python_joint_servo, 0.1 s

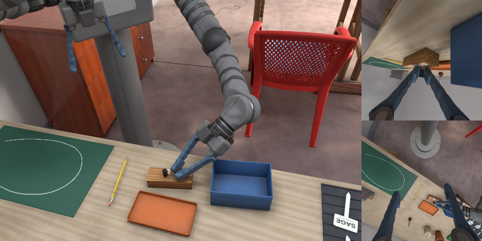R joints 103 39 -78 121 -116 128 -141, 395 -131 1120, 0 0 -100, 0 100 0, 124. L joints 52 9 -40 50 -116 86 80, 658 -38 855, 0 -82 -57, 100 0 0, 10. Camera 1145 -223 1558, -66 28 -69, 45 89 -7
right.servo_j([1.791, 0.687, -1.354, 2.105, -2.031, 2.231, -2.462])
right.gripper.move(0.124)
left.servo_j([0.913, 0.162, -0.705, 0.879, -2.029, 1.496, 1.397])
left.gripper.move(0.010)

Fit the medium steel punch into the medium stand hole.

left.servo_j([0.913, 0.161, -0.705, 0.878, -2.029, 1.496, 1.397])
left.gripper.move(0.023)
